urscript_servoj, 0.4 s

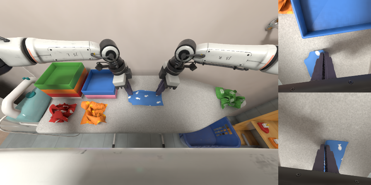R joints 90 39 -98 104 -87 71 -26, 447 -109 908, 0 20 -98, -100 0 0, 4. L joints 93 29 -102 99 -85 68 -21, 448 51 907, 0 -21 -98, 100 0 0, 3. Torso joints 384. Base. Head 0 55. Camera 142 0 1342, 58 0 -82, 0 -100 0
servoj([1.5687, 0.6815, -1.7185, 1.8089, -1.5168, 1.2437, -0.4609]) # right
rq_move(247) # right
servoj([1.6168, 0.5077, -1.7813, 1.7360, -1.4807, 1.1812, -0.3688]) # left
rq_move(250) # left
set_torso([0.384])
set_base([0.000, 0.000, 0.0000])
set_head([0.0008, 0.9587])

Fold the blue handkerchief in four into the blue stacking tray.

servoj([1.5530, 0.6379, -1.7097, 1.6941, -1.5050, 1.2489, -0.5328]) # right
rq_move(244) # right
servoj([1.5985, 0.4716, -1.7709, 1.6211, -1.4649, 1.1914, -0.4483]) # left
rq_move(255) # left
set_head([-0.0006, 0.9576])
